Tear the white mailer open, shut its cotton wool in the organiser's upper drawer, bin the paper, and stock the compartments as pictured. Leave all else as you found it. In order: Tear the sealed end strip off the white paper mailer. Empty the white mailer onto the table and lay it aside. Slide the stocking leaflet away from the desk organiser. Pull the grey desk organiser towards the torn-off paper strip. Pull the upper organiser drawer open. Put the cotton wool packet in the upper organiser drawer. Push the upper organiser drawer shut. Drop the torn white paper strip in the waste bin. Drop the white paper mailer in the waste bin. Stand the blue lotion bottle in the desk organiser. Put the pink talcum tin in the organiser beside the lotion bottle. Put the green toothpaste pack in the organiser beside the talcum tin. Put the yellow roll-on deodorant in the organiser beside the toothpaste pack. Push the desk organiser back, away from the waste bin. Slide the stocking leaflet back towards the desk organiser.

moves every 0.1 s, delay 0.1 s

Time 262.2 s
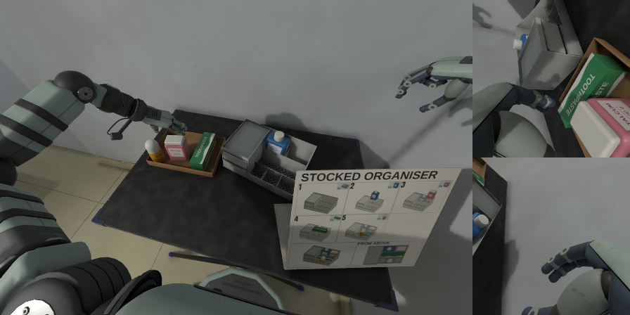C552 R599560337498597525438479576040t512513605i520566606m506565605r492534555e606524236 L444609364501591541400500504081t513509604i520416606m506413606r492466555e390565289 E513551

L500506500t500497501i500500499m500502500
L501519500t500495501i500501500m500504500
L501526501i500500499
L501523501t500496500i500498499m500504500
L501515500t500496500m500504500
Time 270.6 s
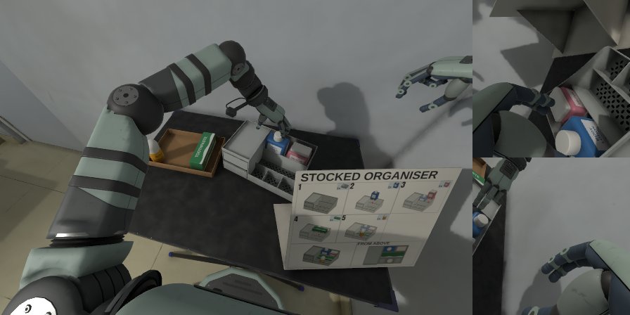C552 R599560336498597525438479576040t512513605i520566606m506565605r492534555e606524235 L526602356510598515409502542076t513504605i520416606m506417605r492466555e453551316 E513551

L447499507493495503500
L447499508493495503500
L447499508493495503500
L448501508493495503500
L449504509494496503500
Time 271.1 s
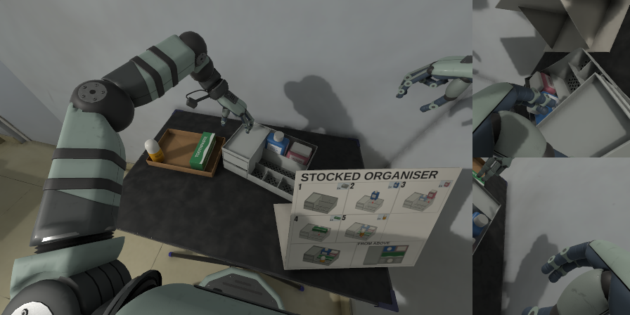C552 R599560336498597525438479576040t512513605i520566606m506565605r492534555e606524235 L498601361503600502406502533075t513504605i520418606m506417605r492466555e441549315 E513551

L451511510494496503500
L453518511493495503500
L460526510494495503500
L471534507496497503500
L482536504497498502500
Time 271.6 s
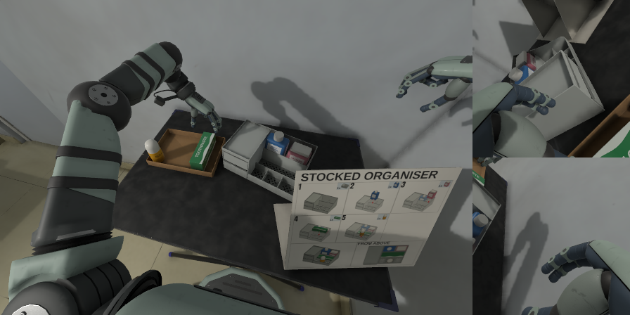C552 R599560336498597525438479576040t512513605i520566606m506565605r492534555e606524235 L472609367499600490403501524075t513504605i520418606m506417605r492466555e440551315 E513551

L491531501498498501500e505523507
L497521499499499501500e505517506
L500509498
hold
hold
